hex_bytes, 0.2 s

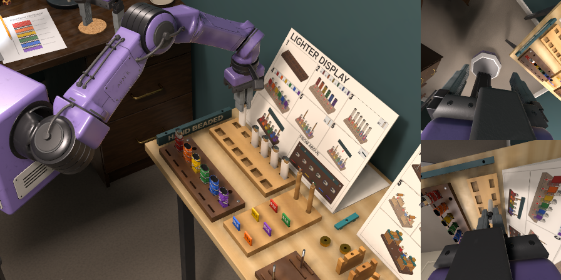R 87 1090 1281, 0 100 0, 86 -1 51, 12. L -275 901 1373, 0 100 0, 86 0 -51, 94. Base. Camera 1225, 0 69 72, 100 0 0

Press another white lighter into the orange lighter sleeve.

8085CF7A2800800800FFF800800800800800800000800800800
